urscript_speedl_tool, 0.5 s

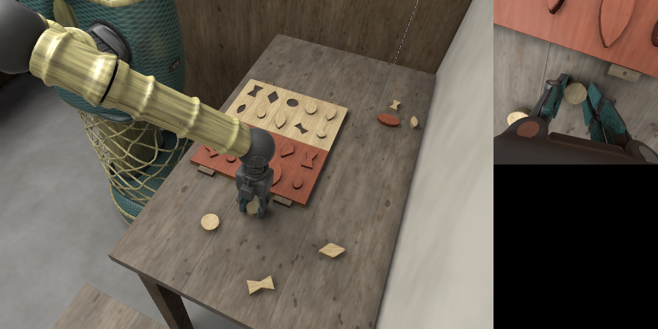R 20 827 524, 0 100 0, 90 0 -43, 38. Base. Camera 852, 0 78 62, 100 0 0

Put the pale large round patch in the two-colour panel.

speedl(in_tool([0.004, 0.000, -0.029, 0.00, 0.00, 0.00]), a=5)
rq_move(254)
set_base([0.000, 0.000, 0.000])
